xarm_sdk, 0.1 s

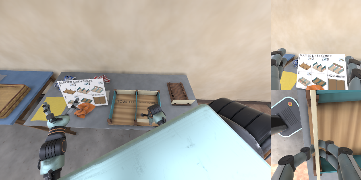R 273 -239 129, 3 -2 -100, 88 -47 3, 2, tips 0 -8 145, 12 10 146, -12 10 146. L 509 250 434, 99 -11 -5, -11 -98 -17, 126, tips 0 75 145, 12 -74 147, -12 -74 147. Base. Head -25 55. Camera 116 -30 903, 52 -24 -82, -42 -91 0
right.set_servo_cartesian([272.6, -239.1, 129.5, 178.0, 0.5, 62.1])
right.set_gripper_position(10)
right.move_thumb(0.0, -8.4, 144.8)
right.move_index(11.5, 10.0, 146.4)
right.move_middle(-11.5, 10.3, 146.0)
left.set_servo_cartesian([508.8, 250.3, 434.2, -105.2, -80.0, -81.1])
left.set_gripper_position(850)
left.move_thumb(0.0, 75.1, 145.4)
left.move_index(11.5, -74.1, 146.5)
left.move_middle(-11.5, -74.1, 146.5)
base.move(0.0, 0.0, 0.0)
head.move(-25.0, 54.9)

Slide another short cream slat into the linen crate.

right.set_servo_cartesian([272.7, -239.2, 128.0, 178.0, 0.6, 62.1])
right.set_gripper_position(0)
right.move_thumb(0.0, 17.7, 128.7)
right.move_index(11.5, -13.8, 134.4)
right.move_middle(-11.5, -12.0, 134.6)
left.set_servo_cartesian([508.8, 250.2, 434.2, -105.2, -80.0, -81.2])
base.move(0.1, -0.2, 0.0)
head.move(-24.9, 54.9)
